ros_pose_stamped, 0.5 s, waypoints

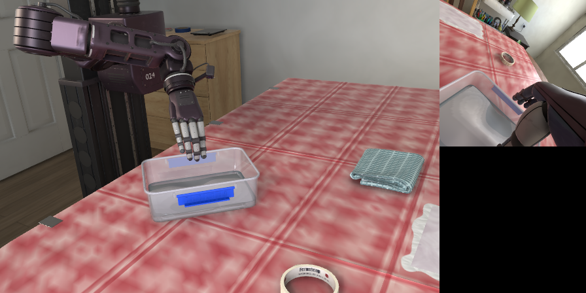R 462 -296 125, 1 1 -100, 73 -69 0, 81, tips 13 -11 103, 18 88 105, 3 89 106, -11 90 102, -24 88 86. Camera 944 -952 462, -50 77 -39, 85 52 -6
pose: {position: {x: 0.4616, y: -0.2961, z: 0.1254}, orientation: {x: -0.918, y: -0.396, z: -0.004, w: 0.001}}
gripper: {position: 0.0806}
thumb: {thumb_x: 0.0126, thumb_y: -0.0106, thumb_z: 0.1032}
index: {index_x: 0.0177, index_y: 0.0877, index_z: 0.1047}
middle: {middle_x: 0.0032, middle_y: 0.0895, middle_z: 0.1055}
ring: {ring_x: -0.0107, ring_y: 0.0897, ring_z: 0.1019}
little: {little_x: -0.0238, little_y: 0.0879, little_z: 0.0858}

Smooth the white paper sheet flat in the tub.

pose: {position: {x: 0.4618, y: -0.2970, z: 0.1606}, orientation: {x: -0.918, y: -0.396, z: -0.002, w: 0.001}}
thumb: {thumb_x: 0.0128, thumb_y: -0.0105, thumb_z: 0.1027}
index: {index_x: 0.0178, index_y: 0.0892, index_z: 0.1042}
middle: {middle_x: 0.0033, middle_y: 0.0897, middle_z: 0.1055}
ring: {ring_x: -0.0107, ring_y: 0.0900, ring_z: 0.1018}
little: {little_x: -0.0237, little_y: 0.0882, little_z: 0.0859}
